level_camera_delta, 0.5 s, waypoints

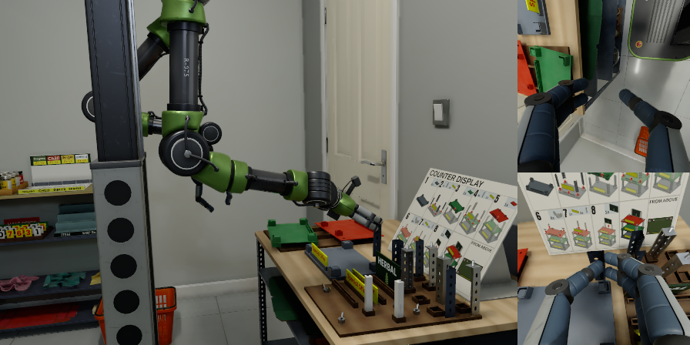R 308 322 1199, 83 54 16, 18 0 -98, 0, tips 0 -8 145, 12 8 146, -12 7 147. L -143 304 1447, 37 93 4, -92 37 -12, 42, tips 0 30 146, 12 -29 147, -12 -29 147. Base. Camera 474, 0 14 99, 100 3 0

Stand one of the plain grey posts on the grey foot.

R499511500499500500500t500511495i500492497m500490496 L500500500500500500501t500500500i500500500m500500500 B500500500
